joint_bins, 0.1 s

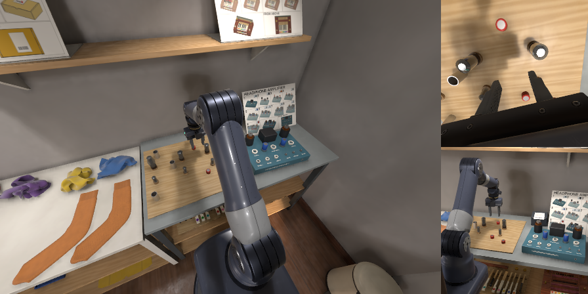R joints -2 47 65 0 66 -5, 610 19 982, 2 0 -100, 12 -99 0, 49. Torso joints 540. Base. Camera 16 123 1567, 65 -26 -72, -37 -93 0

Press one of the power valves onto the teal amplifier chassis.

120 133 119 128 132 136 115 128 128 128 128
